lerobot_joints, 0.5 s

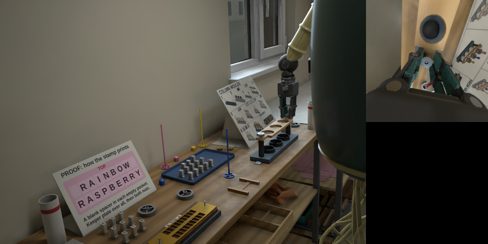R joints -4 116 126 105 113 31 98, 355 -796 126, 0 -1 -100, 95 -30 1, 25. Torso joints 800. Camera 140 784 558, 42 -87 -27, -91 -41 -8
{"j1.pos": -3.5, "j2.pos": 115.6, "j3.pos": 125.5, "j4.pos": 105.4, "j5.pos": 112.5, "j6.pos": 30.9, "j7.pos": 97.9, "grip.pos": 22, "t1.pos": 800.2}

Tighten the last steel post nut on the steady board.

{"j1.pos": -10.5, "j2.pos": 117.5, "j3.pos": 128.6, "j4.pos": 104.8, "j5.pos": 118.3, "j6.pos": 27.2, "j7.pos": 129.0, "grip.pos": 11, "t1.pos": 801.6}
